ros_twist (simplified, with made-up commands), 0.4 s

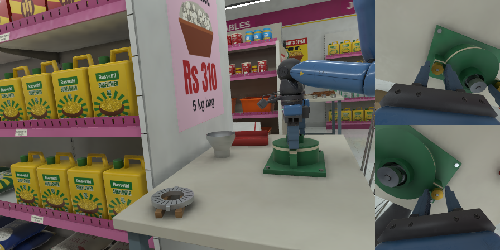R 304 -95 935, 0 0 -100, 67 -75 0, 37. L 304 89 935, 0 0 -100, 14 -99 0, 37. Base. Camera 246 954 1140, 43 -89 -14, -90 -42 -9

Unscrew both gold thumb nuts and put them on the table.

right_twist: {linear: {x: 0.001, y: 0.000, z: -0.001}, angular: {x: 0.00, y: 0.00, z: -0.01}}
right_gripper: {position: 0.014}
left_twist: {linear: {x: 0.000, y: 0.000, z: 0.002}, angular: {x: 0.00, y: 0.00, z: 0.01}}
left_gripper: {position: 0.014}
cmd_vel: {linear: {x: 0.000, y: 0.000}, angular: {z: 0.000}}
